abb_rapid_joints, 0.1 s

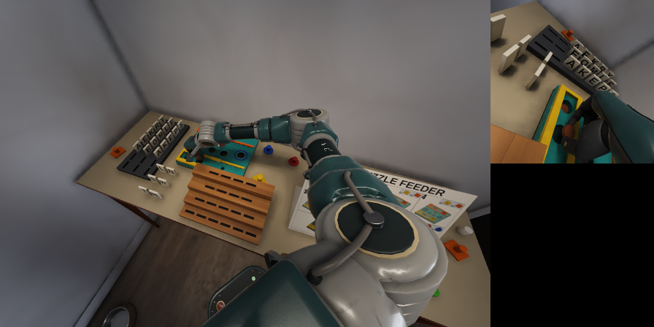R joints 63 42 -87 82 50 -40 27, 633 -143 63, 4 -8 -100, 89 45 0, 9, tips 15 30 124, 15 65 125, 7 45 65, -10 42 58, -22 41 53. Torso joints 759. Base. Head -34 54. Camera 115 -45 690, 48 -33 -82, -57 -82 0
MoveAbsJ [63.1,41.9,-86.8,82.3,49.7,-39.6,26.9], vmax, fine, tool0;
g_MoveTo 9.1;
Set_thumb [14.9,30.5,124.4];
Set_index [15.4,64.6,125.2];
Set_middle [6.7,44.5,65.3];
Set_ring [-10.4,41.9,58.4];
Set_little [-22.0,41.3,52.6];
Set_torso [759.2];
Set_base [0.0,0.0,0.0];
Set_head [-34.5,54.5];

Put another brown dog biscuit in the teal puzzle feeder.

MoveAbsJ [62.9,41.6,-86.9,81.6,50.3,-39.1,26.2], vmax, fine, tool0;
g_MoveTo 0.0;
Set_thumb [15.7,35.3,123.1];
Set_index [16.1,58.2,123.1];
Set_middle [6.7,44.6,64.9];
Set_ring [-10.5,42.0,58.5];
Set_little [-21.7,41.2,52.6];
Set_base [-0.2,-0.1,0.0];
Set_head [-34.4,54.5];
